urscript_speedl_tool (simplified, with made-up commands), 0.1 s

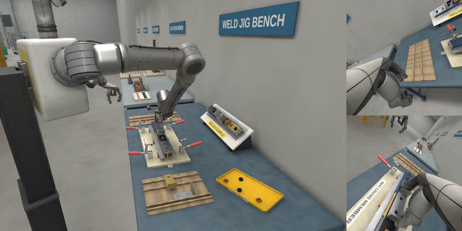R -97 536 1210, 0 100 -1, -23 1 97, 80, tips 11 3 134, 26 100 135, 7 100 135, -11 47 60. L -439 463 1533, 0 100 0, -72 0 -70, 50, tips 13 -18 134, 26 -83 136, 7 -84 136, -11 -44 71. Base. Camera 649, -1 36 93, 100 3 0

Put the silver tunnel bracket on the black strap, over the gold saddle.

right: speedl(in_tool([-0.001, -0.001, 0.024, 0.00, 0.00, 0.00]), a=5)
right: rq_move(93)
right: set_thumb([0.000, 0.010, 0.000])
right: set_index([0.000, 0.000, 0.000])
right: set_middle([0.000, -0.010, 0.000])
right: set_ring([0.000, 0.000, 0.000])
left: speedl(in_tool([0.000, 0.000, 0.000, 0.00, 0.00, 0.00]), a=5)
left: rq_move(133)
left: set_thumb([0.000, 0.000, 0.000])
left: set_index([0.000, 0.000, 0.000])
left: set_middle([0.000, 0.000, 0.000])
left: set_ring([0.000, 0.000, 0.000])
set_base([0.000, 0.000, 0.00])
